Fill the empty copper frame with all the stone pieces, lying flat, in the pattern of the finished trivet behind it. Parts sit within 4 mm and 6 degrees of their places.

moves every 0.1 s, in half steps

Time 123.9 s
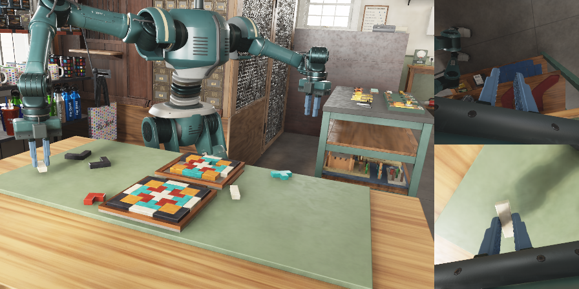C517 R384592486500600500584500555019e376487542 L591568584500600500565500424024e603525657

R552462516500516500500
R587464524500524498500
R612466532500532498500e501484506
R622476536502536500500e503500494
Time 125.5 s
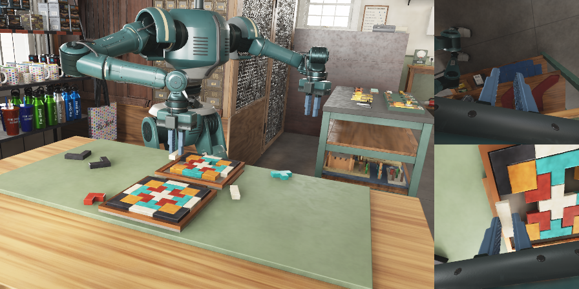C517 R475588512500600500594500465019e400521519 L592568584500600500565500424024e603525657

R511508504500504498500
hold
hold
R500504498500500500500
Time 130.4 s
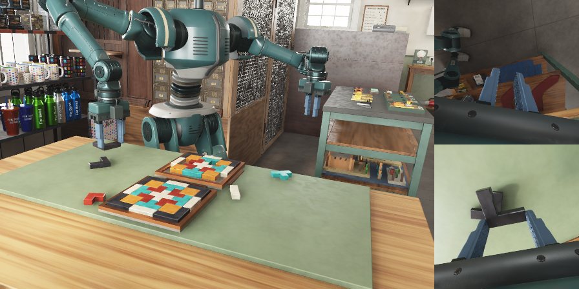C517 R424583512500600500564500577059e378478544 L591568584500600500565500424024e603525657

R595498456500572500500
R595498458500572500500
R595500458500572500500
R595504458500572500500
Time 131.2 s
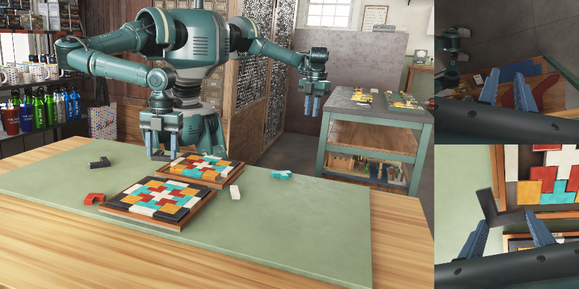C517 R465584494500600501598500482059e396518521 L591568584500600500565500424024e603525657

R553528477500540500500
R528520489500522500500
hold
R500500500
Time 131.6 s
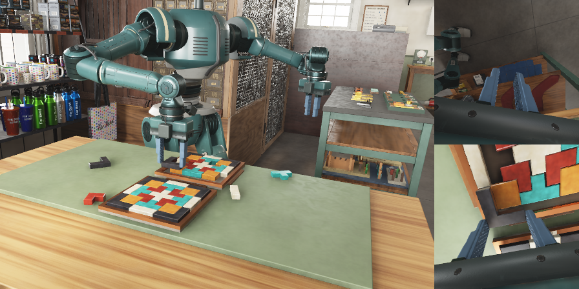C517 R473588491500600500593501463059e403523518 L591568584500600500565500424024e603525657

hold
hold
R498504500
R498508500500498500500
R498518500
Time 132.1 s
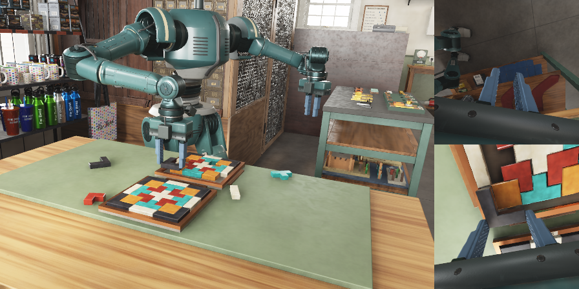C517 R472589491500600500593501464059e403523518 L591568584500600500565500424024e603525657

R500524500500500500500
R500520500
R500512500500502500510
R500506500500500500505
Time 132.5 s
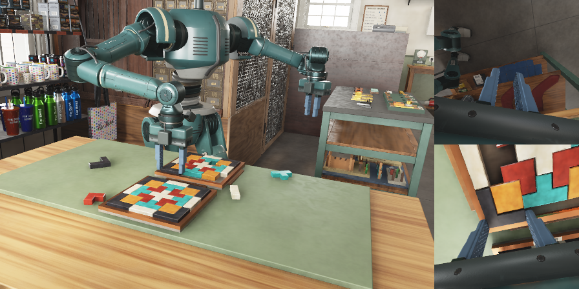C517 R472593491500600501593501463060e404525518 L591568584500600500565500424024e603525657

hold
hold
R500496500
R500484500
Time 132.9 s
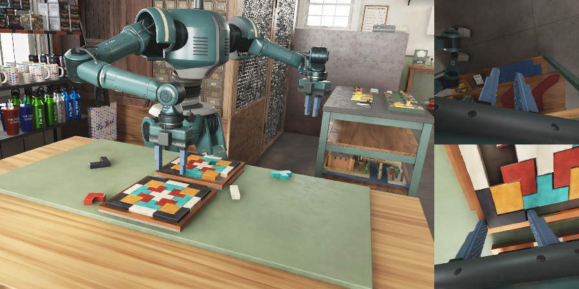C517 R472593491500600501593501464064e404525518 L591568584500600500565500424024e603525657

R496472497500500500486
R485470483500496500500
R470474466500492500500
R449482444500486500500
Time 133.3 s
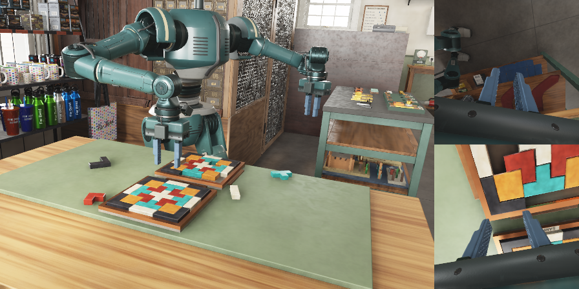C517 R469588487499600501594501467050e402522518 L591568584500600500565500424024e603525657

R436488427498480500500
R429494420498478500500
R427496420498478500500
R427498420500480500500
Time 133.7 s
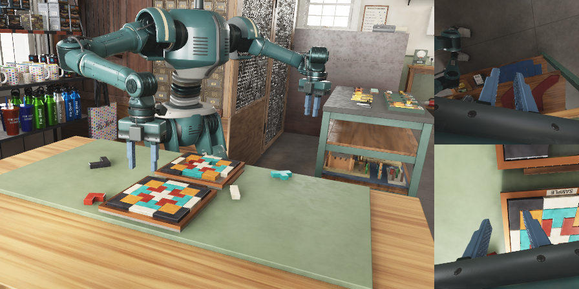C517 R454586471500600500598500481050e398518520 L591568584500600500565500424024e603525657

R429502422500478500500
R429506422498478500500
R430510424498480502500
R444516437498484502500
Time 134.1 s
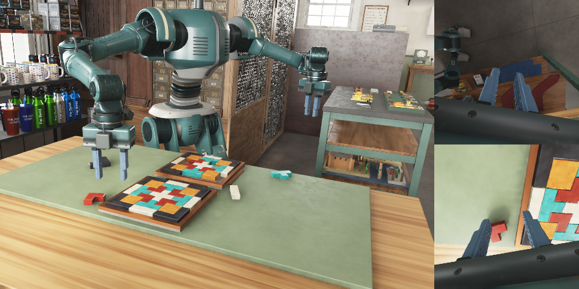C517 R439587454500600500600500496050e401519518 L591568584500600500565500424024e603525657

R459524456498486500500
R478518476
hold
hold
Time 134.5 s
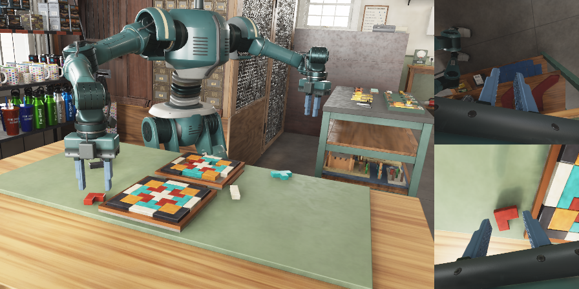C517 R433590448501600500600499502050e404521517 L591568584500600500565500424024e603525657

hold
R500512502
R500524502500502502500
R502524502
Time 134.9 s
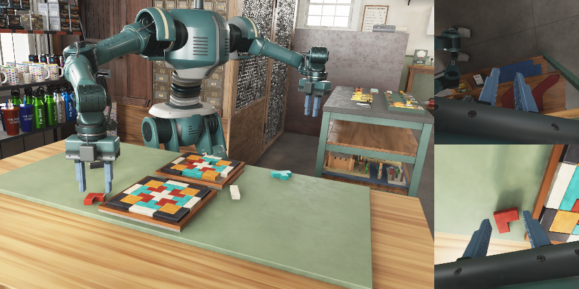C517 R433592449500600500600500502050e404522517 L591568584500600500565500424024e603525657

R502516500500500500486
R500508500
hold
hold
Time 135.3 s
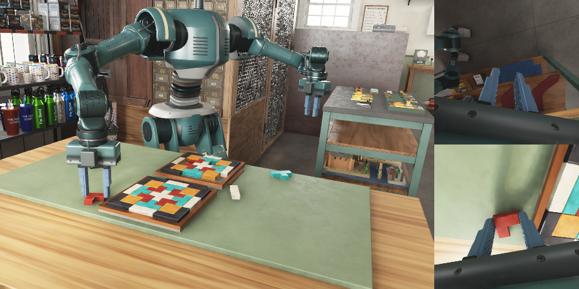C517 R433595449500600500600500502039e405523517 L591568584500600500565500424024e603525657

R500498500
R500484500500500500496
R504470503500498500500
R519462518500490500500
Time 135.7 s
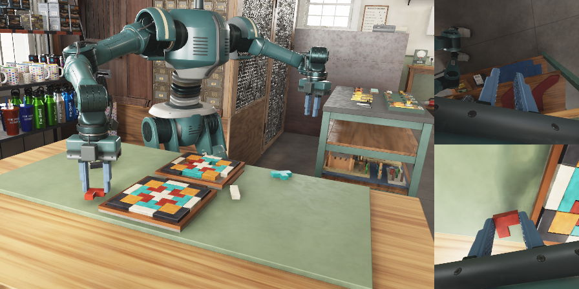C517 R434592449500600500600500502039e404521517 L591568584500600500565500424024e603525657

R538462535500482500500
R563462558500470500500
R582466574500460500500
R589478581502454500500
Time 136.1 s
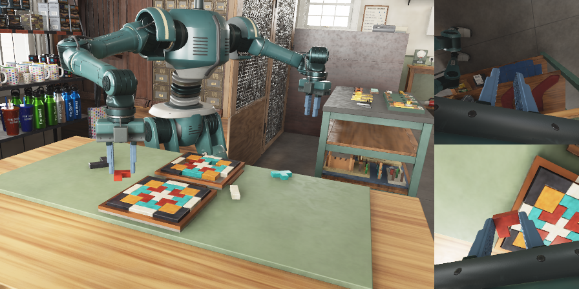C517 R448583462500600499596501527039e399518519 L591568584500600500565500424024e603525657

R591490583502454500500
R591496583502454500500
R591498581500456500500
R591500581500454498500
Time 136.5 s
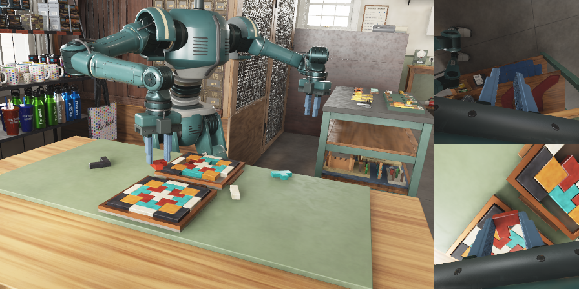C517 R468582480500600499582501558039e402520518 L591568584500600500565500424024e603525657

R589502581500454498500
R591504583502454500500
R591506583502456500500e560528482
R591508581500456500500
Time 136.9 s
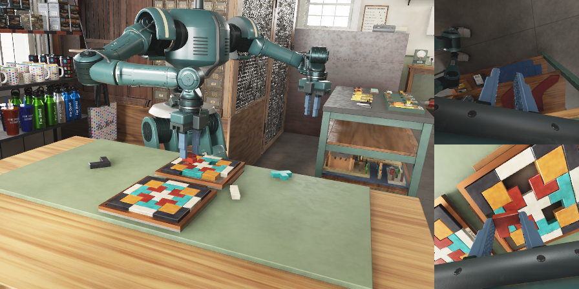C517 R487583497500600500558500582039e412526514 L591568584500600500565500424024e603525657

R587512579500456500500
R573522566500464500500
R550528548500474498500
R526522525
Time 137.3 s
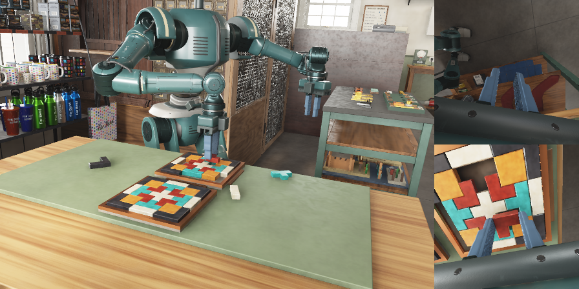C517 R501588510500600500536500593039e425532513 L592568584500600500565500424024e603525657

R507508507500496500500
hold
hold
R500504498
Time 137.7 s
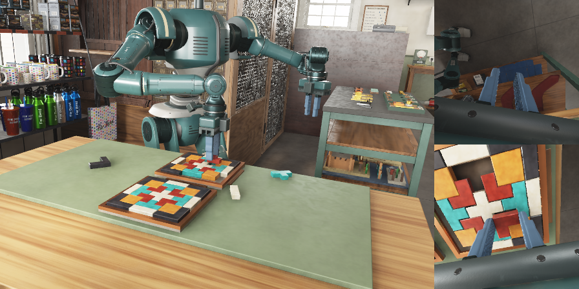C517 R501588510500600499536500593039e426533513 L591568584500600500565500424024e603525657

R501508496
R501514496
R500514498
R500512500
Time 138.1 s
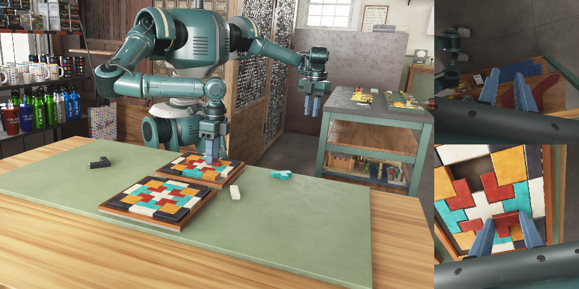C517 R501591509500600500536500593039e426534513 L591568584500600500565500424024e603525657

R500510500500500500510
R500506500500500500505
hold
hold
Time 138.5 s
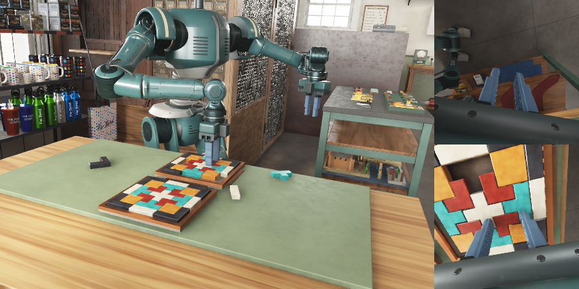C517 R501592509500600500536500593044e426534513 L591568584500600500565500424024e603525657

R500496500
R500484500
R504474499500502500526
R525474496500514500500
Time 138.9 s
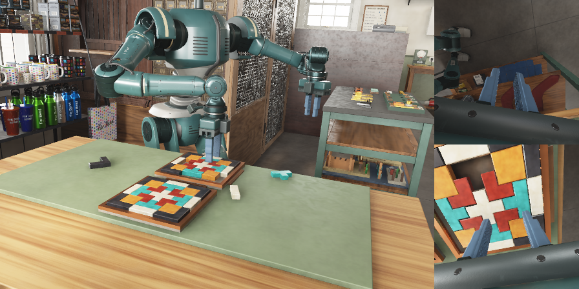C517 R502588509500600499538500593053e426534513 L591568584500600500565500424024e603525657

R552480493500528500500
R583488489502544500500
R606492485502556500500
R619496485500564500500
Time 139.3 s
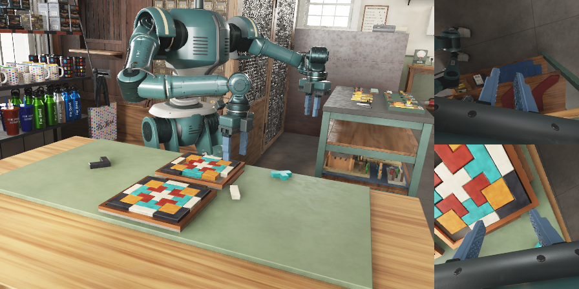C517 R518586507500600500562500578070e443536512 L591568584500600500565500424024e603525657

R621500483500566500500
R621504483500564500500
R617508484500562500500
R596522487498552500500
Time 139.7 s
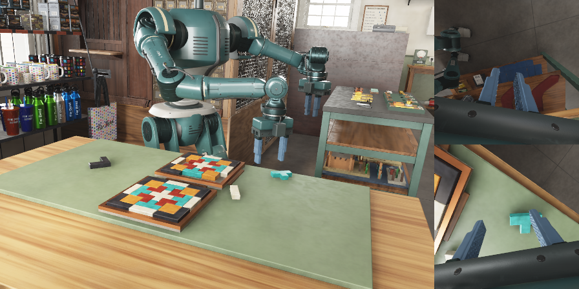C517 R546587503499600501593501536070e470535518 L591568584500600500565500424024e603525657

R569534490498538498500
R536526494498520498500
R513510496
hold
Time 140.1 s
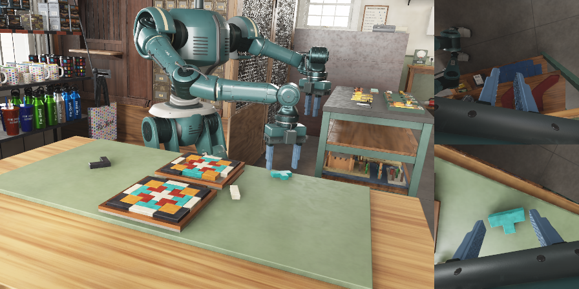C517 R553591502500600500597500524070e481534523 L591568584500600500565500424024e603525657

hold
R501508496500500500500
R501514494
R501516496
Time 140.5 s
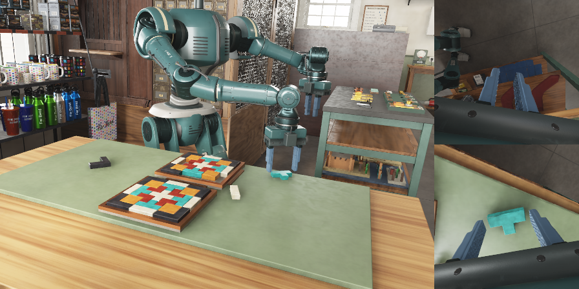C517 R553593501500600500597500524070e481534524 L591568584500600500565500424024e603525657

R500514498500500500486
R500508500
hold
R500500500
R500498500
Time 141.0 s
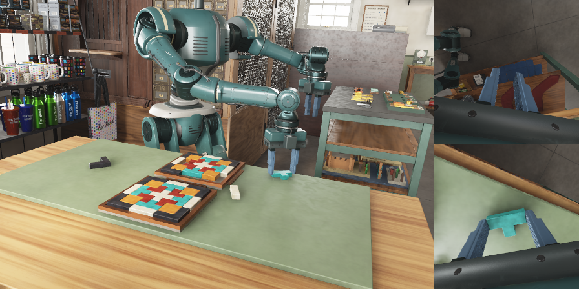C517 R553594501500600500597500524059e481534524 L591568584500600500565500424024e603525657

R500484500500500500496
R496470499
R477462502500492500500
R452462506500480500500
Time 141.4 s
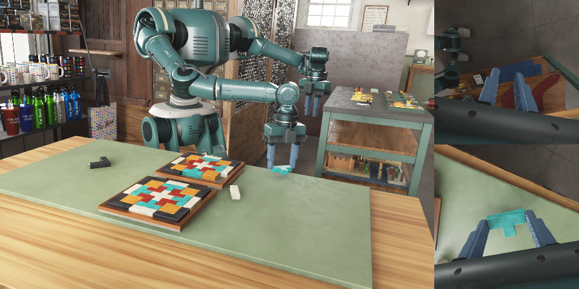C517 R552590501500600500597500524059e479533522 L592568584500600500565500424024e603525657

R419464508500470500500
R397468510500462500500
R386478512500456500500
R386490514502456500500
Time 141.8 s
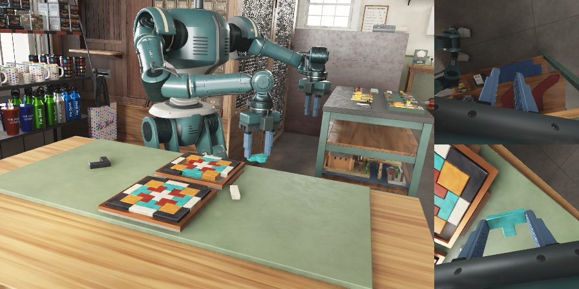C517 R534583503501600499588500547059e456535514 L591568584500600500565500424024e603525657

R384498514502456502500
R384500512500456502500
R386502512500456500500
R386504512500456500500
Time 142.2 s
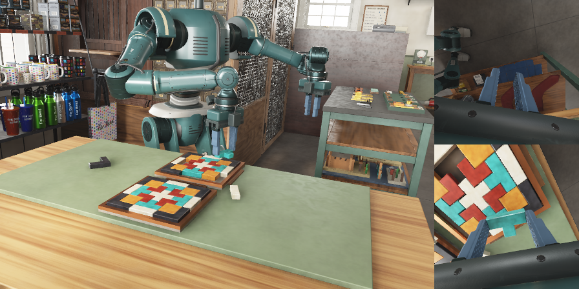C517 R507582506500600499566500575059e431533512 L591568584500600500565500424024e603525657

R388506512500456500500
R392510513500458502500
R411520510500466502500
R436526507500476500500
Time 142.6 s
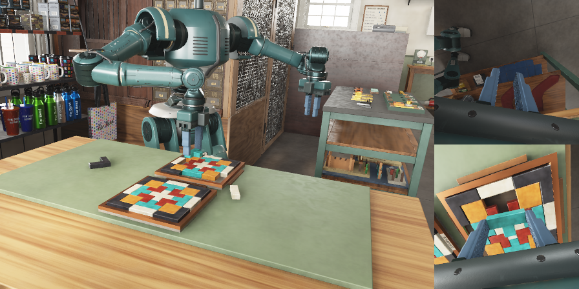C517 R484585509500600499541501591059e409526516 L591568584500600500565500424024e603525657

R467520502502488500500
R490508500
hold
hold
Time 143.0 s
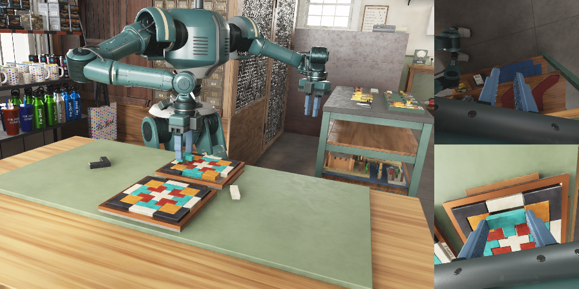C517 R480588509500600500536500593059e405525517 L592568584500600500565500424024e603525657

R502506502500502500500
R501514504500504500500
R502516502500502500500
R500514500
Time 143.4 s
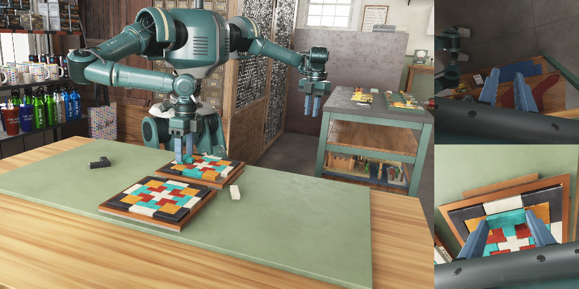C517 R480590510500600500537500593059e406526517 L591568584500600500565500424024e603525657

R500512498
R500510498500500500510
R500506500500500500505
R500500500
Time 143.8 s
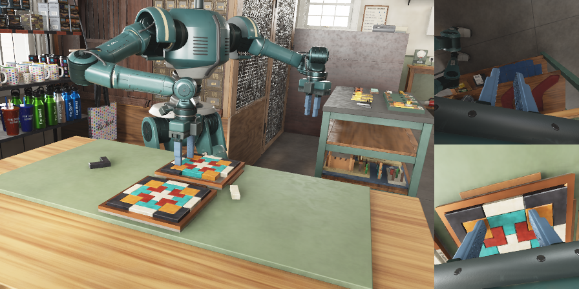C517 R480592510500600500537500593064e406526518 L591568584500600500565500424024e603525657

R500486500
R496472499500500500506
R476474498500506500500
R450482493500516500500
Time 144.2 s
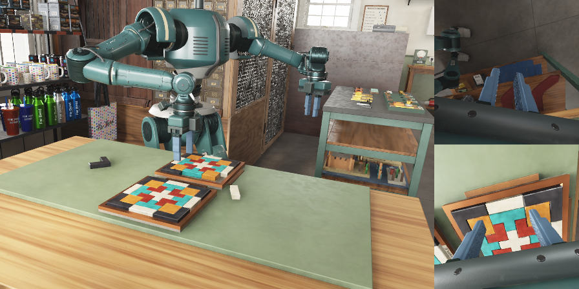C517 R478588510500600500538500592070e404524518 L592568584500600500565500424024e603525657

R421490490500526500500
R399492486500532500500
R387492484500536500500
R385494483500536500500
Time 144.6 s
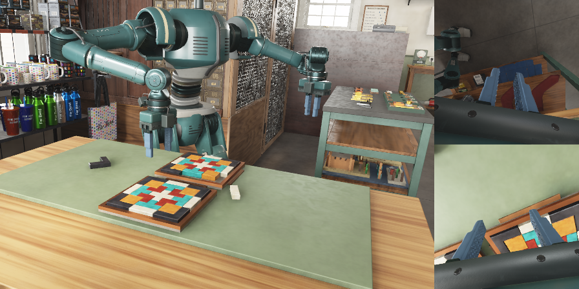C517 R458586507500600500558500581070e388509526 L591568584500600500565500424024e603525657

R385500483500536500500
R385502481500536500500
R385504481500536502500
R389508484500534502500
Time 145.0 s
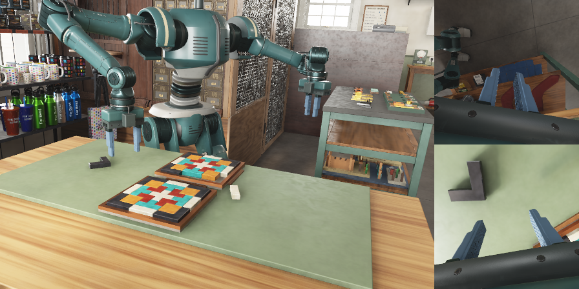C517 R436586504500600500576500565070e380489536 L591568584500600500565500424024e603525657

R411518488500528500500
R435522490500522500500
R465516494
hold
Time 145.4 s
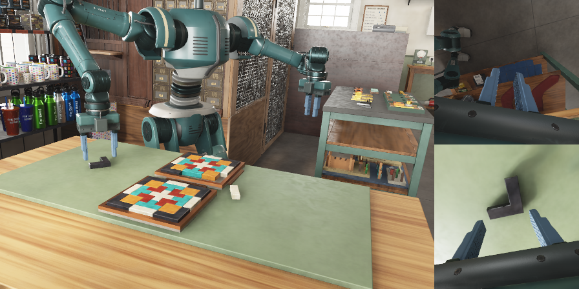C517 R419590502500600500587500550070e379483539 L591568584500600500565500424024e603525657

hold
hold
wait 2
R502502500
hold
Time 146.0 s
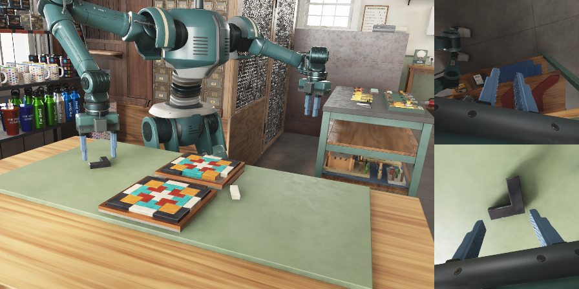C517 R419590502500600500587500550070e379483539 L591568584500600500565500424024e603525657

hold
hold
R499518504
R499536508500502500486
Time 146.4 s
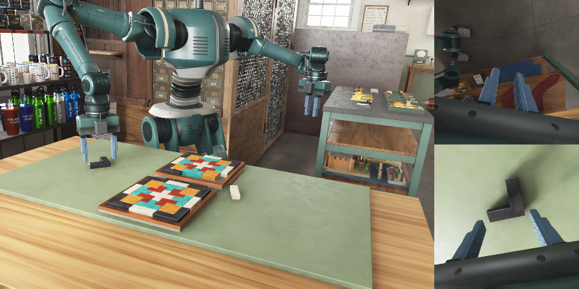C517 R419593502500600500587500550070e379484539 L591568584500600500565500424024e603525657

R499528506
R500510502
hold
R500498500
R500486500500500500495
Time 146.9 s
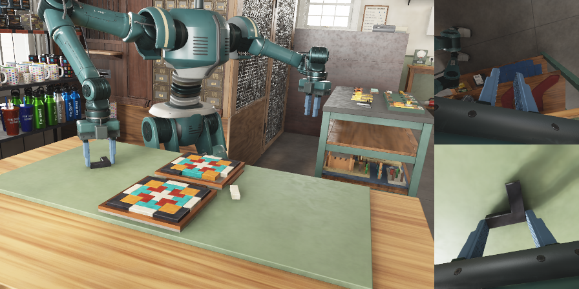C517 R419595503500600500587500549059e379486537 L591568584500600500565500424024e603525657

R504470499
R523462494500506500500
R547460486500514500500
R577464479500524500500
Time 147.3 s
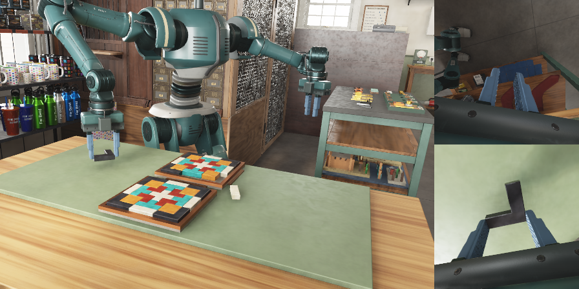C517 R424588501500600500589500545059e379485538 L591568584500600500565500424024e603525657

R598468475500530500500
R607478471500534500500
R609488471500534498500
R609496471500534498500
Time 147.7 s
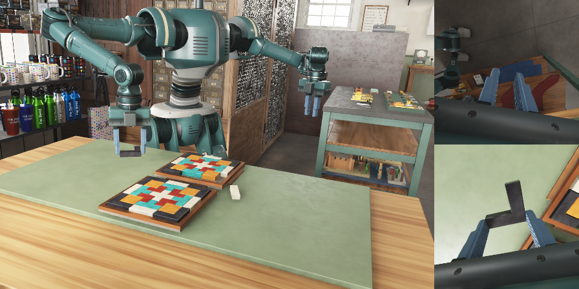C517 R446583495500600500597500522059e384501529 L591568584500600500565500424024e603525657

R607498471500534500500
R609500469500534500500e580590449
R611502469500534500500e590574453
R609504471500534500500
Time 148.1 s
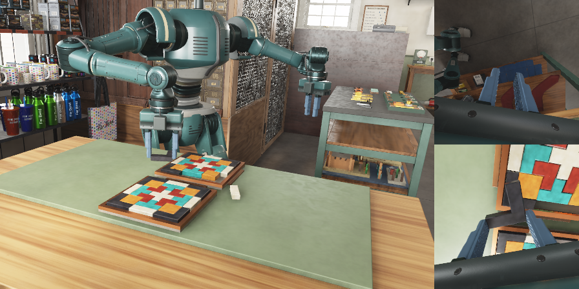C517 R469583488499600500600501497059e401520518 L591568584500600500565500424024e603525657

R609506471500534498500
R609508471500534498500
R605512472500532500500
R587522477500528500500
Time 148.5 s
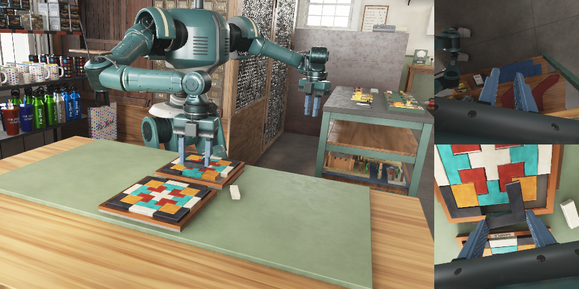C517 R492584482499600500596501473059e423530512 L591568584500600500565500424024e603525657

R562530485500520500500
R530522491
R509506497498502498500
R500500500
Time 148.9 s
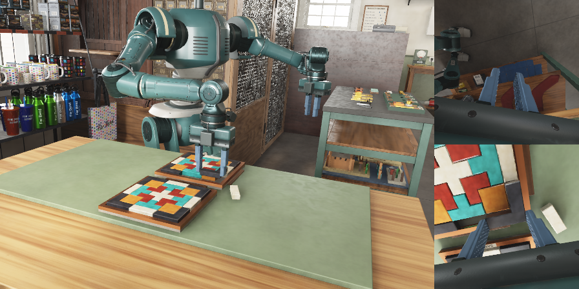C517 R501589480500600500593500464059e433533512 L591568584500600500565500424024e603525657

hold
R500500500
hold
hold
R498498500
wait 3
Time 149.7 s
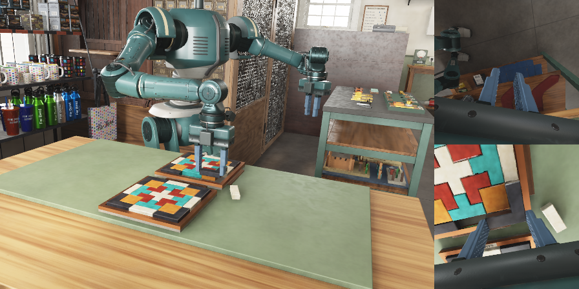C517 R500588480500600500593500464059e432533512 L591568584500600500565500424024e603525657

R500504498
R500508498
R500516500500502500500
R500522500
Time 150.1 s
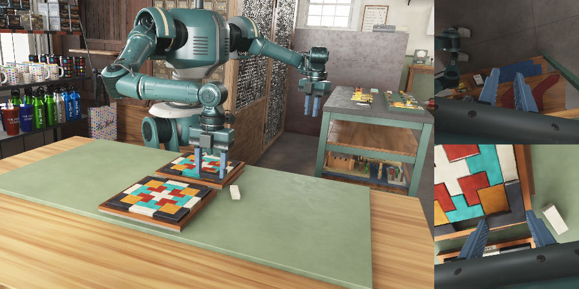C517 R500591479500600500593500463059e432534512 L591568584500600500565500424024e603525657

R500520500
R500512500500500500510
R500504500500500500505
hold
